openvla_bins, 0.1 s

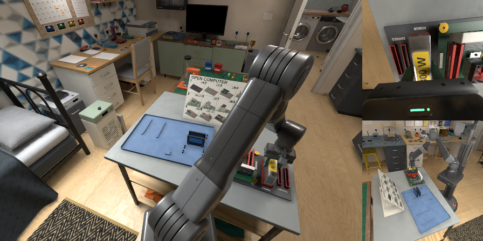R 426 215 774, 0 76 65, -93 -25 29, 40. Base. Camera 744, 0 -76 -65

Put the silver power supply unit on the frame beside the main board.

128 128 128 128 128 128 69 128 128 128
